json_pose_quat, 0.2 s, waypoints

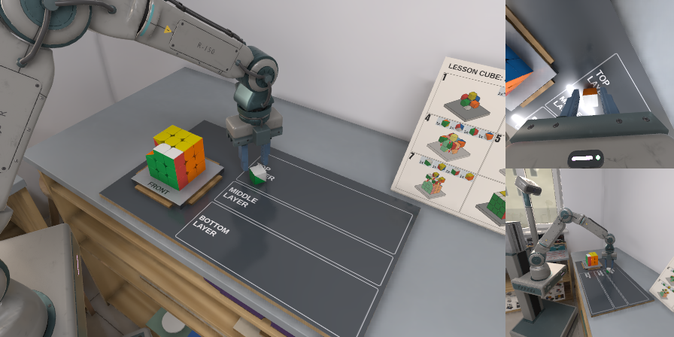R 582 171 831, 1 0 -100, 100 1 1, 39. Camera 325 -404 1351, 31 70 -65, 92 -40 1
{"arm": {"position": [0.582, 0.171, 0.831], "rotation": [0.004, 0.703, 0.711, 0.001], "gripper": 0.039}}

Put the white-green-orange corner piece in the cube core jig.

{"arm": {"position": [0.582, 0.171, 0.823], "rotation": [0.004, 0.698, 0.716, 0.004]}}
